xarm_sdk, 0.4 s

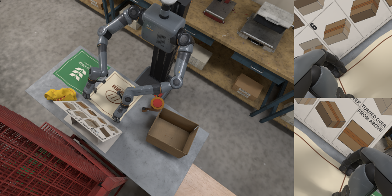R 696 -194 17, 0 1 -100, 100 -1 0, 49, tips 17 14 124, 27 79 125, 6 80 125, -16 80 121. L 704 87 17, -1 0 -100, -100 2 1, 50, tips 17 -14 124, 27 -80 125, 6 -80 124, -16 -80 121. Base. Camera 979 446 1299, -37 -19 -91, -58 81 7
right.set_servo_cartesian([696.0, -193.8, 17.1, -180.0, -0.4, 89.2])
right.set_gripper_position(438)
right.move_thumb(16.5, 13.7, 123.8)
right.move_index(26.5, 79.5, 124.8)
right.move_middle(5.6, 79.9, 124.8)
right.move_ring(-15.6, 80.2, 120.9)
left.set_servo_cartesian([703.6, 87.0, 16.8, 179.6, 0.1, -91.3])
left.set_gripper_position(440)
left.move_thumb(17.0, -13.7, 123.6)
left.move_index(26.5, -79.7, 124.6)
left.move_middle(5.6, -80.0, 124.4)
left.move_ring(-15.6, -80.2, 121.4)
base.move(0.0, 0.0, 0.0)

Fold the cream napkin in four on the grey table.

right.set_servo_cartesian([696.0, -193.8, 12.5, -179.8, -0.4, 89.2])
right.set_gripper_position(425)
right.move_thumb(16.5, 16.0, 123.8)
right.move_index(26.5, 77.1, 124.8)
right.move_middle(5.6, 77.4, 124.8)
right.move_ring(-15.7, 77.6, 120.9)
left.set_servo_cartesian([703.2, 87.1, 12.3, 179.4, 0.1, -91.3])
left.set_gripper_position(427)
left.move_thumb(17.0, -16.0, 123.6)
left.move_index(26.5, -77.4, 124.6)
left.move_middle(5.6, -77.7, 124.4)
left.move_ring(-15.7, -77.6, 121.4)
